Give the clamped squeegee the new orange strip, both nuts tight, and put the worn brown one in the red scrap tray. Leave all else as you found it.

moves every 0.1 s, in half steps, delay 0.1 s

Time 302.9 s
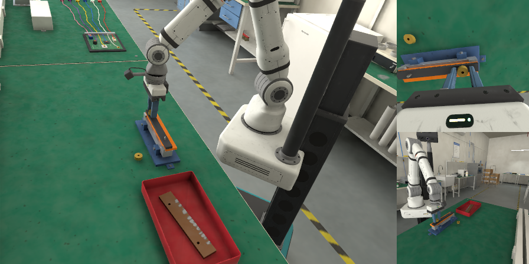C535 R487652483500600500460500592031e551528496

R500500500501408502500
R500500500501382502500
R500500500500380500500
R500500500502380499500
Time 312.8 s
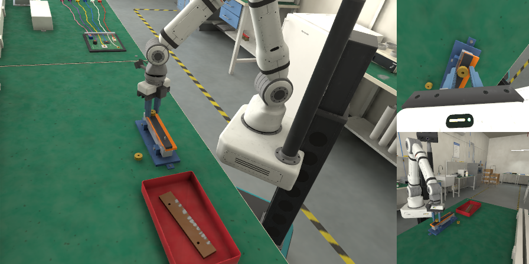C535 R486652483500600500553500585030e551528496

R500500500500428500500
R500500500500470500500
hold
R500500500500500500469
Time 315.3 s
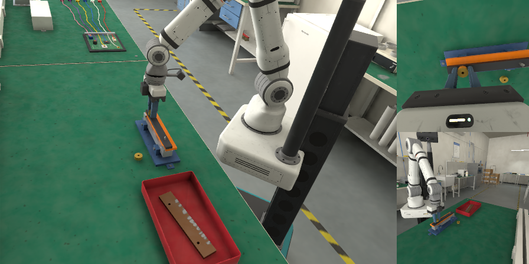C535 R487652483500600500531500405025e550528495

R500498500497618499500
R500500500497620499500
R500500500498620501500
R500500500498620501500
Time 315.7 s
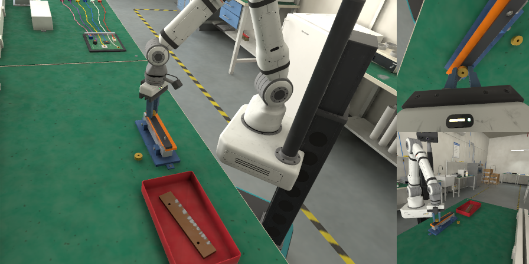C535 R487652483500600500450500413025e550528495

R500500500498618501500
R500498500498618501500
R500500500498620501500
R501500502498620501500
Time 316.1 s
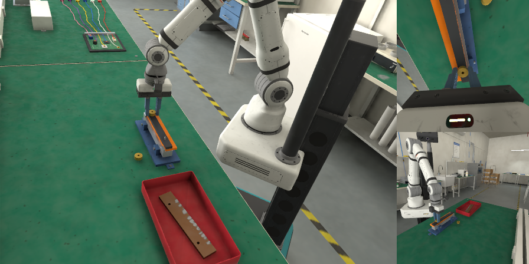C535 R486652483500600501402501479025e550528495

R501500502498620501500
R501500502498620501500
R501500502498620501500
R501498502498612501510
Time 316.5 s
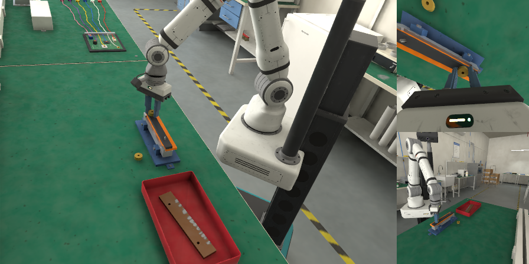C535 R486653483500600500419500559025e550528495

R501498502500572500506
R500500500500530500500
hold
hold
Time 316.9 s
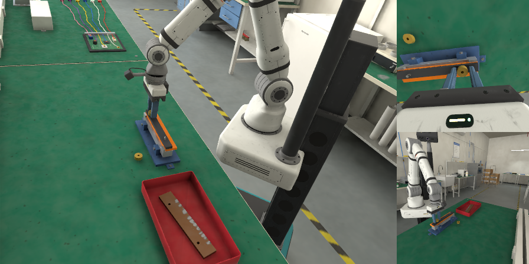C535 R486652483500600500460500592030e550528495

hold
R500498500500452500500
R500498500500406500500
R500498500500382500500
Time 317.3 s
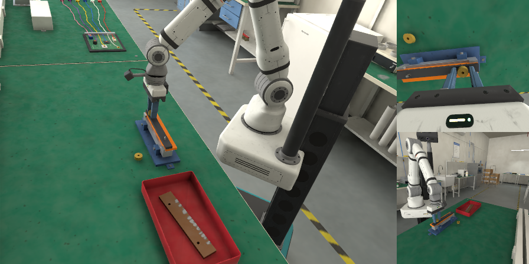C535 R486653483500600500451500587031e550528495

R500500500501382502500
R500500500501380502500
R500500500503380501500
R500500500502380499500
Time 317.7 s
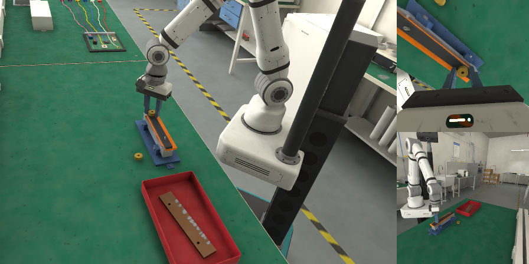C535 R486652483499600500403500523031e551528495

R500500500502382499500
R501500502500382500500
R500500500500380500500
R500500500501380502500
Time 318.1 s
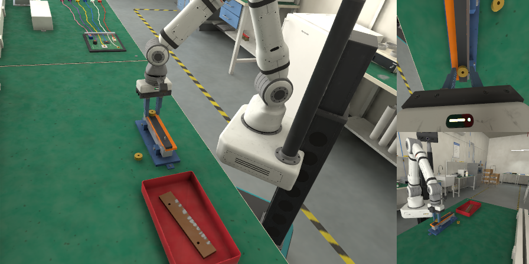C535 R486652483500600500418500443031e550528495

R500500500501382502500
R502498499503382501500
R500498500502380499500
R500500500502380499500
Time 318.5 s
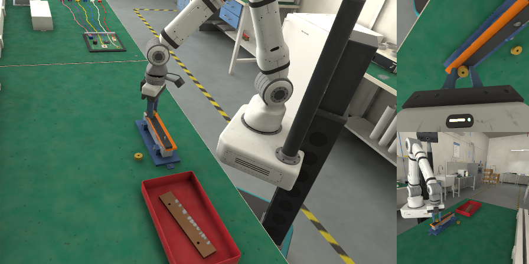C535 R487652483499600500487500401031e551528495

R501500502500382500500
R500500500501382502500
R500500500501380502500
R500500500503380501500
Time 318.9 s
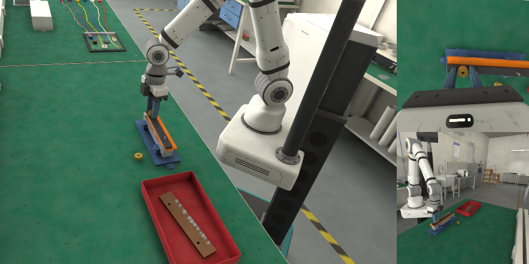C535 R486652483500600500565500424031e551528496

R500500500502380499500
R500500500500380500500
R500500500500382500500
R500498500501382502500
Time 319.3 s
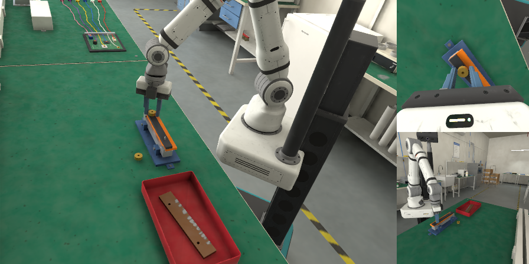C535 R486653483500600500600500498031e550528495

R500498500501380502500
R500500500501380502500
R500500500503382501500
R502500499503382501500
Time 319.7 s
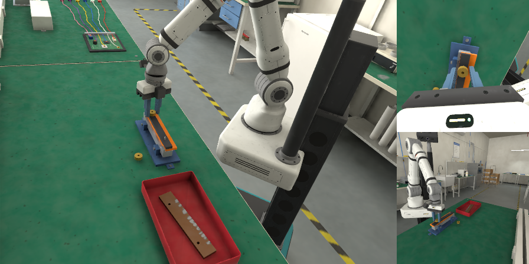C535 R486652483500600500561500579031e550528495

R502500499500388500500
R500500500500426500500
R498500501500470500500
hold
